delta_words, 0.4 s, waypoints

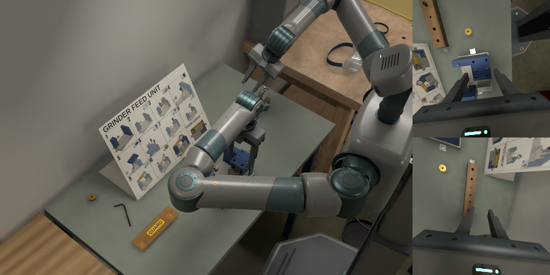R 218 1307 1395, -30 94 13, -74 -32 59, 40. L 172 1356 1084, 0 100 0, 79 0 -62, 77. Camera 1487, 3 76 65, 100 -4 0

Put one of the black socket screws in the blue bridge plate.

R left 17 down 101 near 34 tipnear 8 tipright 17 close 12 L left 117 up 36 near 120 tipaway 2 ccw 6 tipleft 12
